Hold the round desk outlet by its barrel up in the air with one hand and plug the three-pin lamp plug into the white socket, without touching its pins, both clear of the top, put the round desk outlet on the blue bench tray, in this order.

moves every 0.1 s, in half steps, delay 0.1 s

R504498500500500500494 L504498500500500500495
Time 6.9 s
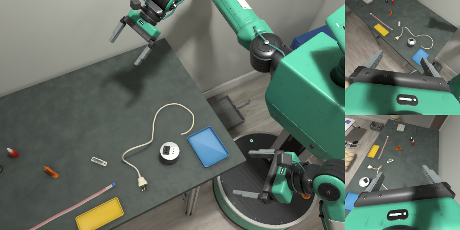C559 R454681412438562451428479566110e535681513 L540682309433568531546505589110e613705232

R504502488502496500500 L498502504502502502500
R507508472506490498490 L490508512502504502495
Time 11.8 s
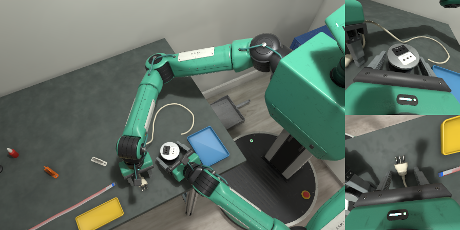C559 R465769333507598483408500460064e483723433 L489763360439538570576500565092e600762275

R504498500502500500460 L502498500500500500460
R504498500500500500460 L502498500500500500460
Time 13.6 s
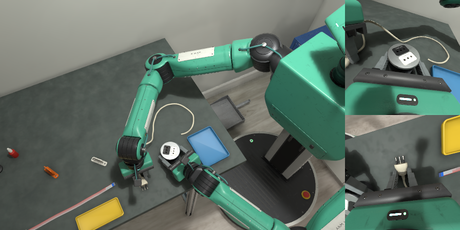C559 R465768333508598484408501460026e483723433 L489762360440538570576500565069e600761275

R516450508506508486500 L508460494494500502500
R524450511511512476500 L510464492486502502500
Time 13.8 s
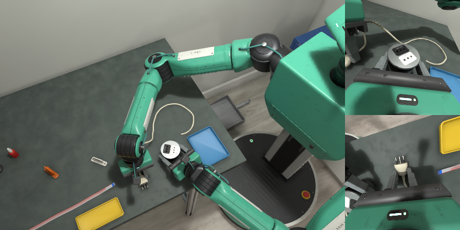C559 R467763334512598486408506462026e482721432 L489758359439539569576501566069e599760274

R528450513511514470500 L514464492480502502500
R532450515511516468500 L516466490478502502500
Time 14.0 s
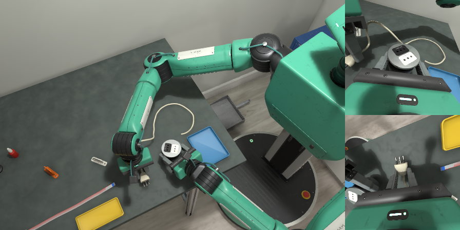C559 R469759335520597488407515466026e482720431 L490755358440542568576505565069e598758273

R536450519513516468500 L518468488478502502500
R540450521513514468500e492474498 L520468484480502504500
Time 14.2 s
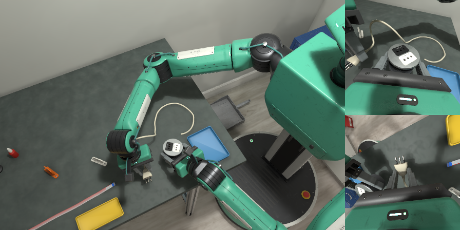C559 R472754337530595491408527473026e481719430 L492752357440548564576511564069e597755270

R544452523513514468500e492468508 L520470482480502504500
R546450523513516470500e494468514 L522470482478502502500
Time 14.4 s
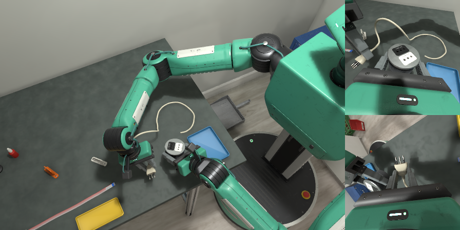C559 R477748340543590494411542481026e480715432 L494748355440553560577518562069e595750267

R548452523513516470500e496472516 L524470483478502502500
R549454525511516468500e498482518 L526472483478502502500
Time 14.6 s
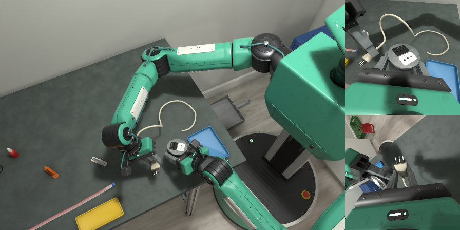C559 R482743342553585495415552489026e480712434 L496745353440557556577523559069e594746264

R551452525511516468500 L526474481478502502500
R551454525513514468500 L526474479478502502500
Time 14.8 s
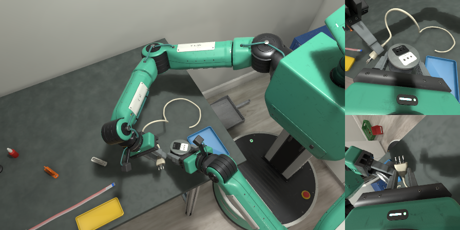C559 R486739344560580495420560494026e480711435 L498743351440560552577527557069e593745263

R551456525513514468500 L528474479478502502500
R554458523513516468500 L529476477478502502500
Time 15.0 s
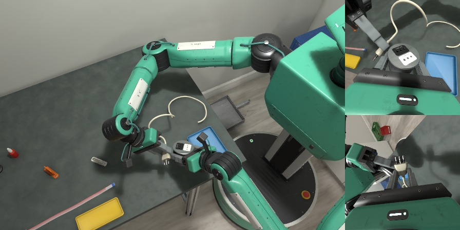C559 R493733348570571495429571503026e480711439 L502740348440565546577534554069e592739259

R554458523511516468500 L528476479478502502500
R554460521511514468500 L528476479478502502500
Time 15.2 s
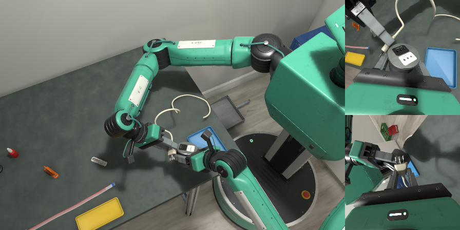C559 R498729350578562493438578510026e481712443 L505738346440568542578538550069e592735257

R552462521513514468500 L527476477478500502500
R552466517513514470500 L527478477480500502500
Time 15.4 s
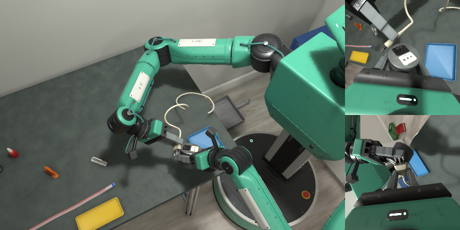C559 R503725353584553491449584517026e482712446 L507735344439571536578543546069e591731255

R550468515513514470500 L527478477480502502500
R548468513513516468500 L526478479478502502500
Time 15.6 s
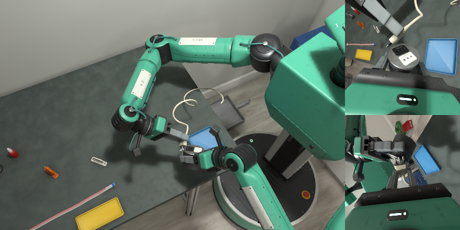C559 R508722354589544489459588524026e483713450 L510733341439573531578547542069e591727253

R544470511511516468500 L524480481478502502500
R542474509511516468500 L522480480478502502500
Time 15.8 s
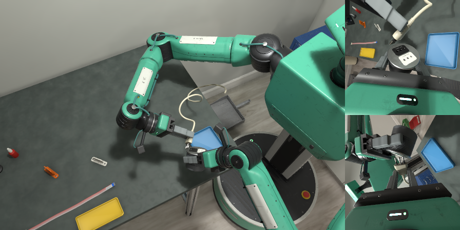C559 R512719355592537486468591528026e484713452 L512731340439575527578550539069e591725252

R538478505513514468500 L522480480478502502500
R536480501513514468500 L522482480478502502500
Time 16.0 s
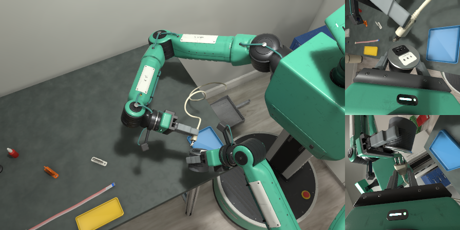C559 R516717356595526482481592534026e485714456 L514729338439576521578553534069e590721251

R532484497513516470500 L520482482478502502500
R526488495511516470500 L516482484478500502500
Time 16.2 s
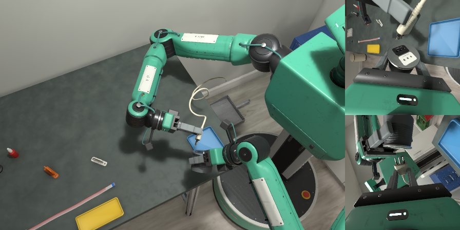C559 R520715356596514476497592540026e488716460 L516727335438578514578557528069e589715249

R520492490509514472500 L512486492484500502500
R516494488509512476500 L508492496
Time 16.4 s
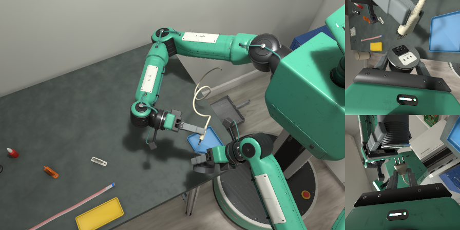C559 R522714355596504471509590543026e489717462 L518726334438578508577559524069e588712250

R512496486506508484500 L504496496498500500500
R510500486504504490500
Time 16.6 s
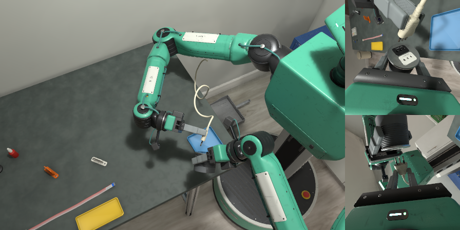C559 R523714354595499469515588544026e489718463 L518726334438578508577559523069e588712250

R508500492502502496500
R506500498502502498500
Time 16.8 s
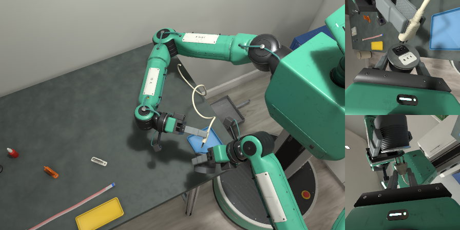C559 R524714353595497468518587545026e490719462 L518726333438578508577559523069e588711249

hold
hold
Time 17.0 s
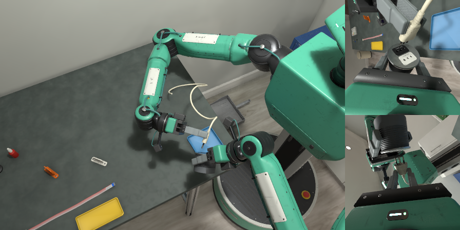C559 R524714353594497467519587546026e490719463 L518726334438578508577559523069e588711249

hold
hold
